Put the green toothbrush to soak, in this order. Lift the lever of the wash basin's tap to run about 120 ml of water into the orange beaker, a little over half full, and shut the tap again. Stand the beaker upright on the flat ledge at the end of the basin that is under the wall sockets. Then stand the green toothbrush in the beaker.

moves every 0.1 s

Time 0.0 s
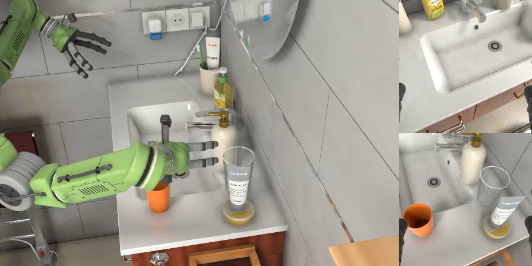C536 R488689485524552582597487480126t518426647i518574647m482574647r482426647e404683455 L415696615580557483476505403126t518574647i518426647m482426647r482574647e345685556

R499499500 L499500500t500499500i500501500m500501500r500499500
R499499499500501501500t500506500i500494500m500494500r500506500 L501500501t500494500i500506500m500506500r500494500
R498497498499503502500t500512500i500489500m500489500r500511500 L505499503t500488500i500512500m500512500r500488500
R498495496497507504500t500511500i500489500m500489500r500511500 L512499506t500489500i500511500m500511500r500489500
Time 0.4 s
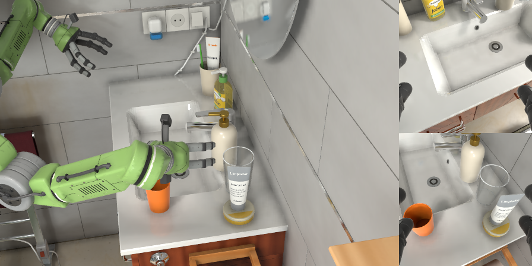C536 R488689485525553581597489478118t518433647i518567647m482567647r482433647e404683455 L416696615580557483476505403118t518567647i518433647m482433647r482567647e345685557

R497492494496511507500t500509499i500490499m500490499r500510499 L520498510500500501500t500491500i500510500m500510500r500490500
R497489491494515510500t500506500i500489500m500489500r500511500 L531497512t500494500i500504500m500504500r500496500
R496488489493518512500t500505500i500489500m500489500r500511500 L541495512500501501500t500499500i500501500m500501500r500499500
R496486488493521512500t500505500i500488500m500488500r500512500 L549495506500501501500t500497501i500515501m500515501r500485501
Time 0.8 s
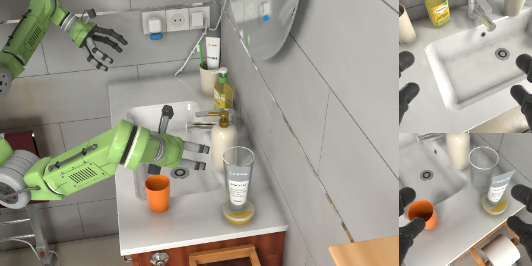C536 R487685480534564569590500456092t518444647i518552647m482552647r482448647e402683456 L431695621579559481474504403101t518558647i518442647m482442647r482558647e348685567

R496486487494522511500t500507500i500489500m500489500r500511500 L555493498501500502500t500503500i500502500m500502500r500498500
R496486487494523510500t500508500i500489500m500489500r500511500 L554491484501500502500t500498500i500504500m500504500r500496500
R496486486495523509500t500508500i500488500m500488500r500512500 L550489471501500501500t500499499i500494499m500494499r500506499
R496486486495524508500t500509500i500488500m500488500r500512500 L541489459501500501500
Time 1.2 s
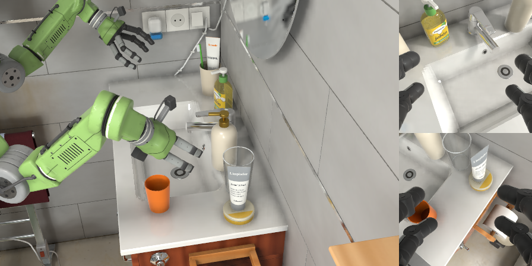C536 R487680474544575550570506429068t518454647i518538647m482538647r482462647e400681458 L453692614577561481474503404095t518556647i518445647m482445647r482555647e356684575

R496487486496524508500t500509500i500488500m500488500r500512500 L533490450500500501500
R496487487496525507500t500509500i500495500m500495500r500505500 L524490444500501502500
R496486487496525505500t500511500i500495500m500495500r500505500 L518492441e500501489
R496486488496525504500t500512500 L512492440500501501500e499503489
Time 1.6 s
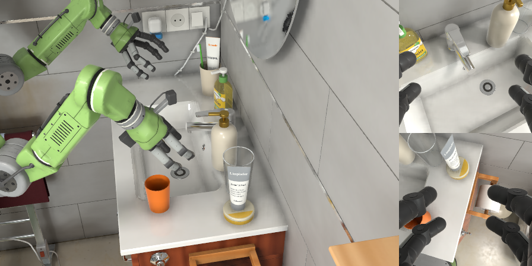C536 R486675468552581528540506409047t518467647i518529647m482529647r482471647e400678461 L465688591575564481473503404097t518556647i518443647m482443647r482557647e358684571

R497487488496525503500t500504499i500490498m500490498r500510498 L508493440500501501500
R497487488496526502500t500513496i500477493m500477493r500523493 L504494439500501502500
R497487488497526500500t500503499i500496499m500496499r500504499 L502494438500501502500
R496488489497524499500t500500501i500508502m500508502r500492502e498493509 L499494438499501502500e500499495
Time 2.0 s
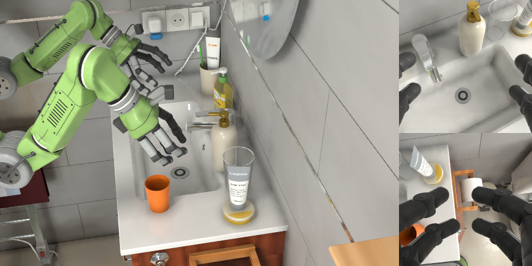C536 R486670462556583504504502400025t518476645i518517644m482517644r482484644e400676464 L468686566573566481472503404098t518556647i518443647m482443647r482557647e357684567

R497490490497520499500e496492508 L496495439499502502500e501501496
R498492493498515499500 L494496440e502499492
R498495496499510499500 L492497439500501502500
R498496497499505499500 L491497439500501502500
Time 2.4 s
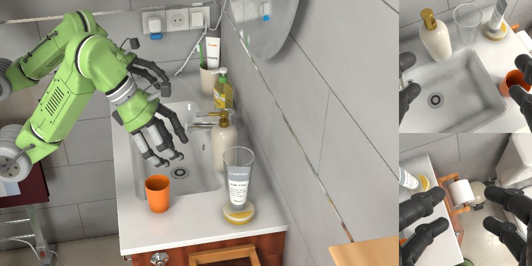C536 R485667459556582492486500401038t518473646i518527647m482527647r482474647e398673466 L467685544571568480471502404098t518556647i518443647m482443647r482557647e357684564

L489497439500502502500
L488498443499502502500
R499499501500500500500 L488499447499501502500
L489499455499501502500
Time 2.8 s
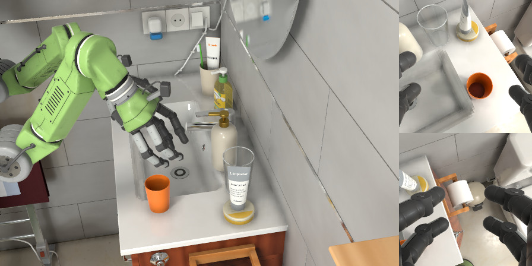C536 R485667459557582491484500401038t518473646i518527647m482527647r482473647e399673466 L463684520569570479470501405098t518556647i518443647m482443647r482557647e361682559

L489499464
L492499475500501501500
L494499484
L496499492
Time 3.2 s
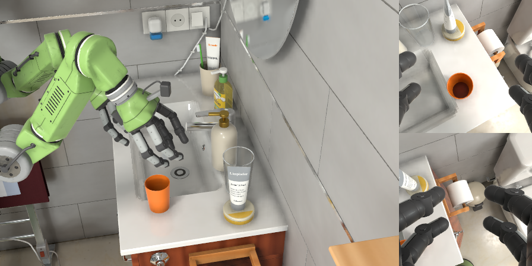C536 R485667459557582491484500401038t518473646i518527647m482527647r482473647e399673466 L461684507567571479469501405098t518556647i518443647m482443647r482557647e363681555

hold
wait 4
R498499501 L498499501
hold
hold
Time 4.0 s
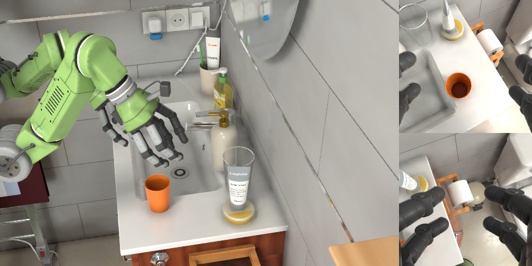C536 R485667459557582491484500401038t518473646i518527647m482527647r482473647e398673466 L460684507567571478469500405098t518556647i518443647m482443647r482557647e363681555

hold
R498501501e498500500 L499501501e502505499
R498506500e498506500 L499507501e502510499
R498514500e498513500 L499514501e500514500
R499520500e498518500 L499520501e498516502
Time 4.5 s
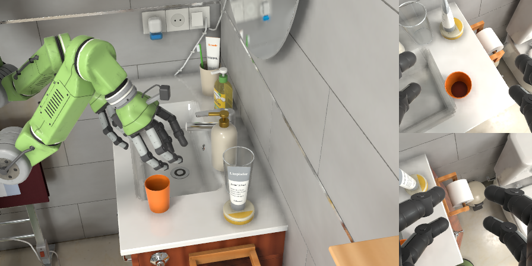C536 R485670459557582491484500401038t518473646i518527647m482527647r482473647e398675466 L460687507567571478469500405098t518556647i518443647m482443647r482557647e363684555

R499519501e498517500 L499518500e499516501
R499516501e500516500 L499516500e500516500
R499514501e501515500 L499514500e500516500
R499514501e501515500 L498515501e500516500
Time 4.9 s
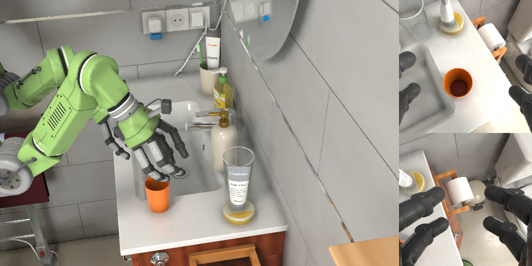C536 R485677459556582491484500401038t518473646i518527647m482527647r482473647e397682466 L460694507567571478469500405098t518556647i518443647m482443647r482557647e362691555

R499515501e500515500 L498515501e500516500
R499514501e501515500 L499514501e501515500
R498513500e501515500 L499513500e501514499
R499514500e500515500 L499514500e501515500
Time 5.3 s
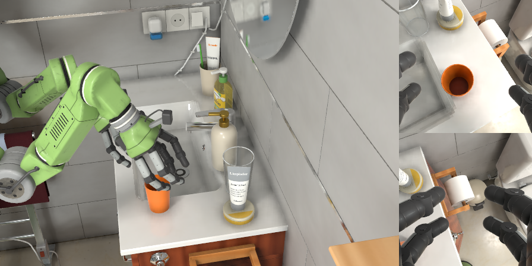C536 R485683459557582491484500401038t518473646i518527647m482527647r482473647e397689467 L460700507567571478469500405098t518556647i518443647m482443647r482557647e362697555

R499515500e500516500 L499516500e500516500
R499515501e501516500 L499515501e500516500
R499514501e501516500 L499514501e501515500
R499514501e501515500 L499514501e501515500
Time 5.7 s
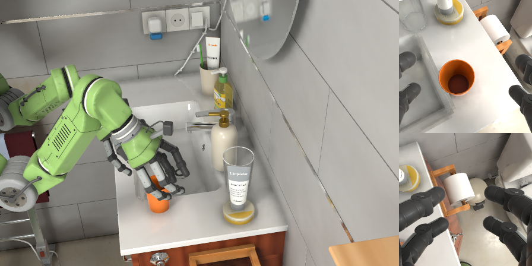C536 R485690459557582491484500401038t518473646i518527647m482527647r482473647e397695466 L460708507567571478469500405098t518556647i518443647m482443647r482557647e362704555

R498514501e500515500 L499514501e500515500
R498514501e500515500 L499514501e500515500
R499511501e502513500 L499511500e502514499
R499505500e504509499 Le503511498
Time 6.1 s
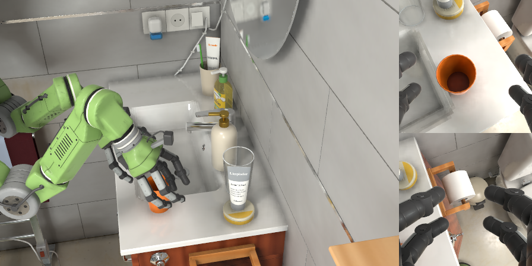C536 R485696459557582491484500401038t518473646i518527647m482527647r482473647e397701467 L460713507567571478469500405098t518556647i518443647m482443647r482557647e363710555

Re502503500
Re501500500 Le501501500
L498500501
hold
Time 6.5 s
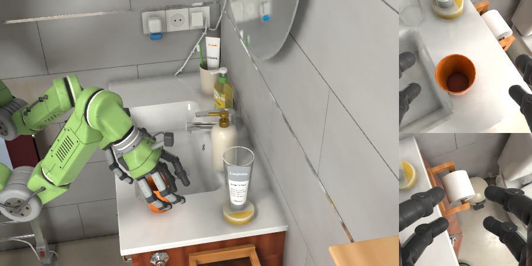C536 R485696459557582491484500401038t518473646i518527647m482527647r482473647e398702466 L460714507567571478469500405098t518556647i518443647m482443647r482557647e363711555

L499501501t500495500i500503500m500503500r500497500
L500505501500500499500i500505500m500505500r500495500
L501510502499500498500t500496500i500505500m500505500r500495500
L503519504499500497500t500497501i500505501m500505501r500495501
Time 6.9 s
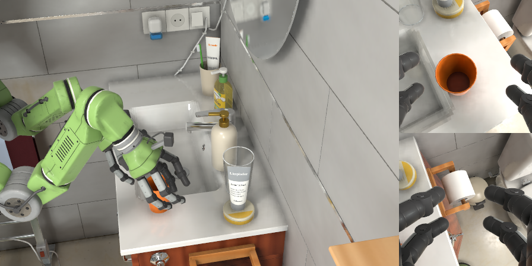C536 R485696459556582491484500401038t518473646i518527647m482527647r482473647e398702466 L461716507568570478469500405089t518552647i518447647m482447647r482553647e362712556

L504526505499499496500t500487500i500519500m500519500r500481500
L505532505498499496500t500499500i500501500m500501500r500499500
L506533505498499496500t500495499i500510499m500510499r500490499
L506531504499499497500t500507500i500491500m500491500r500509500
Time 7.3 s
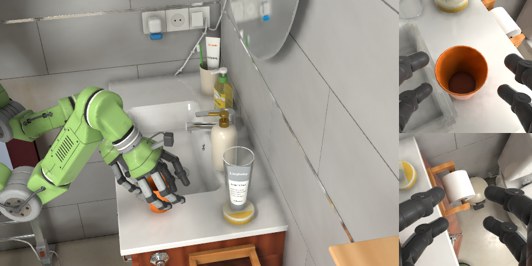C536 R485696459557582491484500401038t518473646i518527647m482527647r482473647e398702466 L463728509572566477470500405074t518546647i518456647m482456647r482544647e357716559

L506527501499499497500t500505500
L506524499i500492500m500492500r500508500
L505521499
L504517499
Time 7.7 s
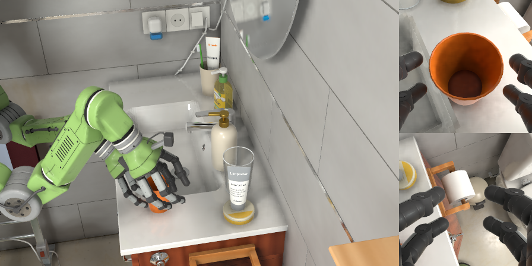C536 R485696459557582491484500401038t518473646i518527647m482527647r482473647e398702466 L466738509573564478471500404086t518551647i518449647m482449647r482551647e355718560

L503512499
L501507499
L500502500
hold
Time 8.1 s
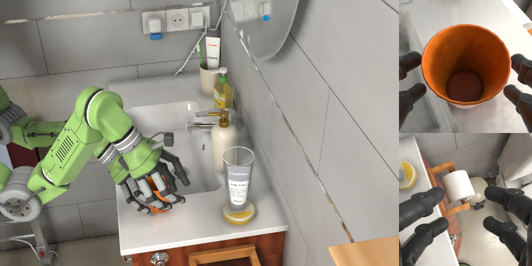C536 R485696459557582491484500401038t518473646i518527647m482527647r482473647e398702466 L467742509573564478471500404086t518551647i518449647m482449647r482551647e356718560

hold
Lt500493500i500505500m500505500r500495500
Lt500487500i500510500m500510500r500490500
Lt500488500i500511500m500511500r500489500
Li500511500m500511500r500489500
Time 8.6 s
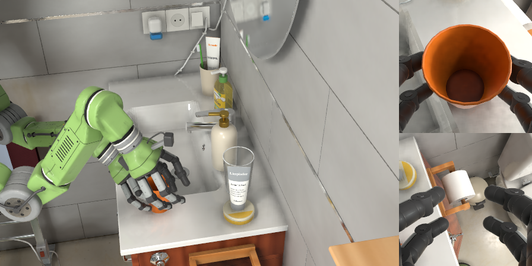C536 R485696459557582491484500401038t518473646i518527647m482527647r482473647e398702466 L467742509573564478471500404067t518540647i518457647m482457647r482543647e356718560

Lt500496500i500512500m500512500r500488500
Lt500492500i500511500m500511500r500489500
Lt500495500i500505500m500505500r500495500
Lt500499499i500504499m500503499r500497499
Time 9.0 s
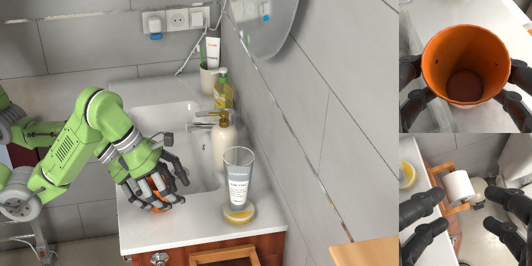C536 R485696459557582491484500401038t518473646i518527647m482527647r482473647e398702466 L467742509573564478471500404055t518535647i518465647m482466647r482533647e356718560

Lt500496499i500510498m500509498r500492498
Lt500491498i500515496m500514497r500487497
R499499504 L500496502i500516497m500514497r500485497
R499500511500499500500 L501490503t500491498i500515497
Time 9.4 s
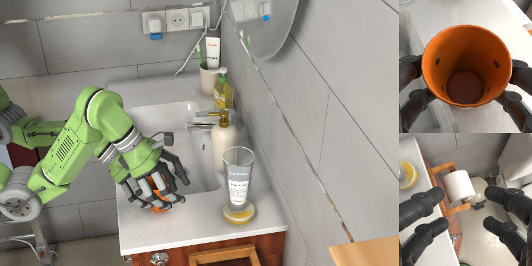C536 R485696459557582491484500401038t518473646i518527647m482527647r482473647e398702467 L468742509573564478471500404053t518535646i518466647m482468647r482533647e356718560

R500501521500497500500 L504483509500499500500
R501501532500495500500 L509478518500497500500
R501502543500493500500 L516482529500493500500
R501503551500491501500 L524492540500488500500
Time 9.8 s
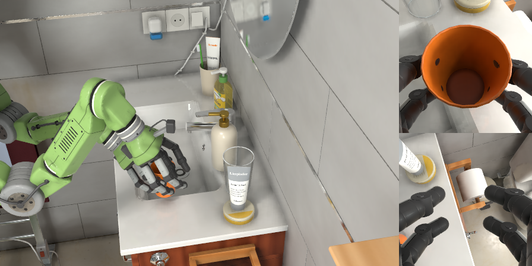C536 R485697474557582495492500400038t518473646i518527647m482527647r482473647e397702470 L473734518575564483477500403053t518535646i518466647m482468647r482533647e358717560

R501503555500490501500 L527501547500485500500
R502503556500490500500 L528505549500484500500
R502503557501490500500 L523510547500485500500
R502503556501491501500 L517515544501487499500
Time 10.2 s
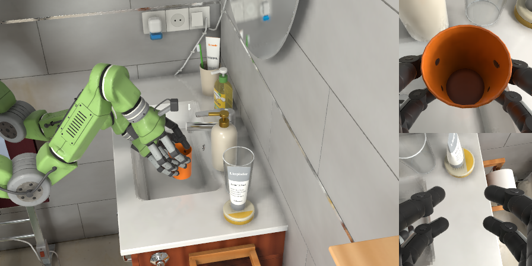C536 R485699497556583503506499400038t518473646i518527647m482527647r482473647e398701478 L483737539576565498498499400053t518535646i518466647m482468647r482533647e363717560

R502503556501491501500 L510523541501489499500
R501503556500490500500 L504529537500490500500
R501502556500490500500 L499532535500492500500
R502503556501490500500 L497533533500493499500
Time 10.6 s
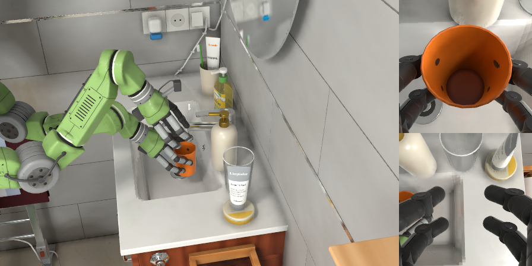C536 R485700521554583510519499402038t518473646i518527647m482527647r482473647e400699486 L484750555576565508511500401053t518535646i518466647m482468647r482533647e361718562

R502503556501491500500 L497531533500493499500
R503504555501491500500e510495523 L499526534501493500500
R504506555501492500500e512495525 L501517534501494500500e501505502
R506508555501493500500e511493525 L502510533500494500500
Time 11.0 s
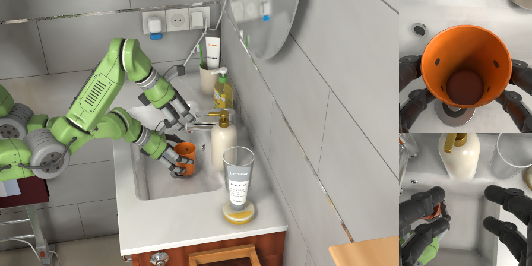C536 R486703545552584516530499405038t518473646i518527647m482527647r482473647e403697496 L484759569575564515520500402052t518535646i518466647m482468647r482533647e360721564

R508509554501495500500e511491526 L503504532500495499500e502498502
R509512553501496500500 L503501532501495500500e505499503
R510514552 L503499528501496500500e505499503
R512515552 L503498522500497500500
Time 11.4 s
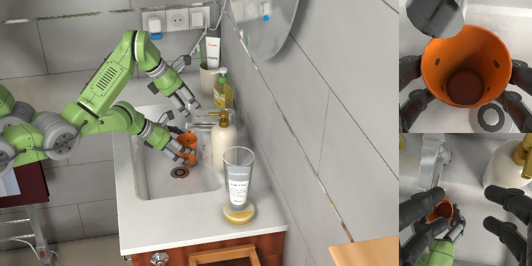C536 R489708564551584518534500406038t518473646i518527647m482527647r482473647e408692507 L485760580574564520525500403052t518535646i518466647m482468647r482533647e361720565

R512515548 L501499514
R511514543
R509511533
R506507522
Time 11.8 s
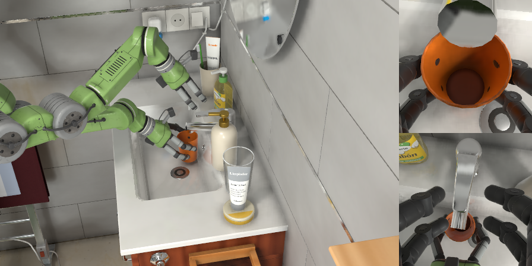C536 R493714584551584518534500406038t518473646i518527647m482527647r482473647e411684518 L485760584574564520527500404052t518535646i518466647m482468647r482533647e362720566

R503503511
R501501503
hold
hold
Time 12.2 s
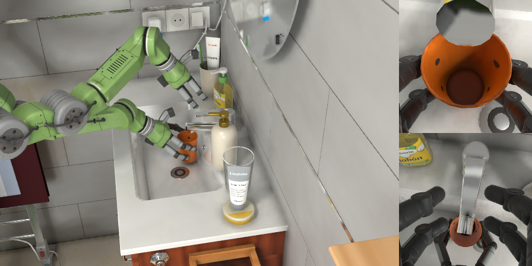C536 R494715586551584519534500406038t518473646i518527647m482527647r482473647e412683519 L485760584574564520527500404052t518535646i518466647m482468647r482533647e361720566

hold
hold
R500499497 L500499498
hold
hold
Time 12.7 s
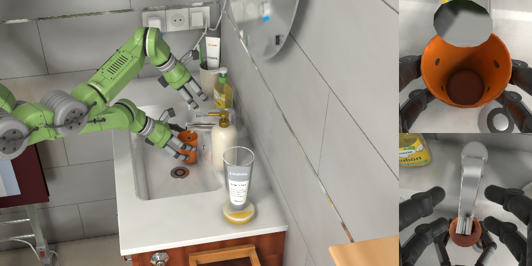C536 R494715586551584519535500406038t518473646i518527647m482527647r482473647e412683519 L485760584574564520527500404052t518535646i518466647m482468647r482533647e362720566

hold
R501504499t500501500i500497500m500497500r500503500
R504510499t500505499i500492498m500492498r500508498
R508518500t500502500i500498500m500498500r500503500
R510522500t500499500i500502500m500502500r500498500
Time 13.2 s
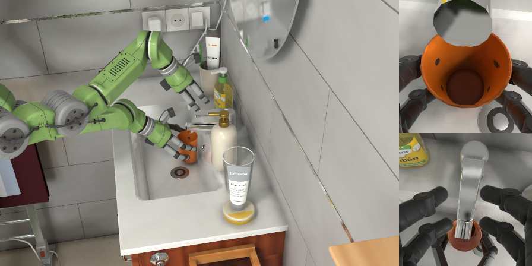C536 R496718586551584519535500406031t518476646i518522646m482522646r482478646e413683519 L485760584574564520527500404052t518535646i518466647m482468647r482533647e362720566

R508523499t500498501i500504501m500504501r500496501
R506520499
R503516499
R501512499
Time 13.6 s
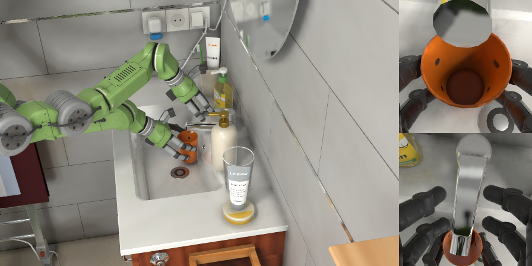C536 R500728587551584519534500406036t518474647i518526647m482526647r482475647e414683519 L485760584574565520527500404052t518535646i518466647m482468647r482533647e362720566

R499507499
R499502499
hold
Rt500503500i500497500m500497500r500503500
Rt500509500i500492500m500492500r500508500
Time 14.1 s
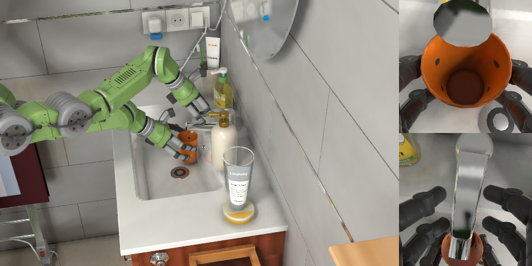C536 R500730587551584519535500406034t518475647i518525647m482525647r482475647e414684519 L485760584574564520527500404052t518535646i518466647m482468647r482533647e362720566

Rt500502500i500498500m500498500r500502500
Rt500506498i500492498m500492498r500508498
Rt500505500i500496500m500496500r500504500
Rt500505500i500496500m500496500r500501500
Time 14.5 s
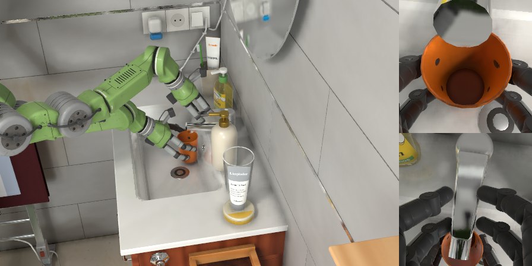C536 R500730587551584519534500406020t518482646i518519646m482518646r482481646e414684519 L485760584574564520527500404052t518535646i518466647m482468647r482533647e362720566

Rt500503501i500501501m500497501r500499501
Rt500502499i500495498m500496499r500506498
Rt500505497i500489496m500491496r500513496
Rt500505497m500492496
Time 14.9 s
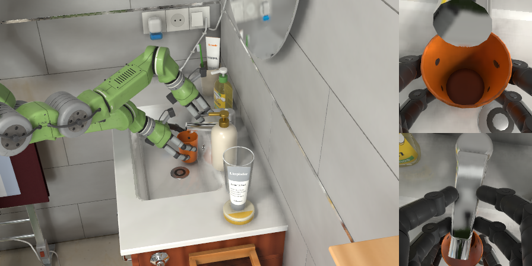C536 R500730587551584519534500406016t518487645i518518646m482514645r482481647e414684519 L485760584574564520527500404052t518535646i518466647m482468647r482533647e362720566

Rt500504498i500488496m500492497r500512496
R500496500499499504500t500504499i500487496m500492497r500514495
R501493500499499508500t500505498i500485495m500491496r500515494
R502491500499499510500m500490496r500516494
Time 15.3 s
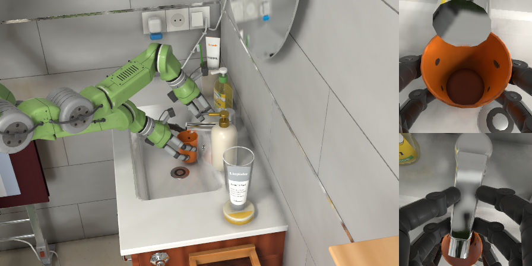C536 R500729587547586518534500406014t519488645i518518646m482512645r482483646e416680520 L485760584574564520527500404052t518535646i518466647m482468647r482533647e362720566

R502492500499500510500i500484494r500515494
R501494500
R500497499500499503500
Rt500505498
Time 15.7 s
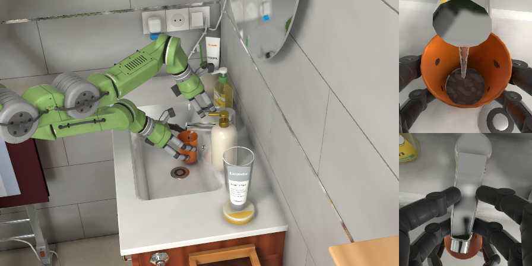C536 R501727587540590516534502406014t519488644i518518646m482510644r482484646e420672522 L485760584574564520527500404052t518535646i518466647m482468647r482533647e362720566

hold
hold
hold
hold
